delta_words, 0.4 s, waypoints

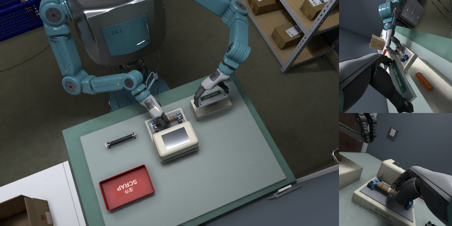R -28 1111 419, 41 89 -18, 35 -34 -87, 13, tips 15 32 124, 21 59 125, 4 60 125. L 161 1020 479, 14 93 -35, 93 0 37, 96, tips 15 21 118, 21 -115 119, 4 -114 120. Base. Camera 1187, -1 93 38, 100 1 0

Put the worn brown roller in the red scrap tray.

R left 3 up 38 near 1 tipleft 1 close 13t501510497i499494498m500497499 L right 0 ccw 1t501484505i500512505m500507502 B500500501
